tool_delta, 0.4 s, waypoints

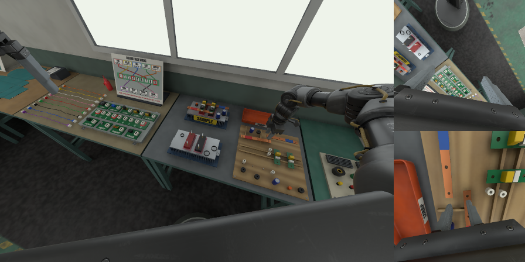R 431 653 479, 0 100 0, -11 0 -99, 32. L -366 168 227, 0 100 0, -94 0 -35, 110. Base. Camera 1530, 0 79 61, 100 0 0

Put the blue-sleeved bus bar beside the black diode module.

R556483527500501522500 L500501500 B500500500
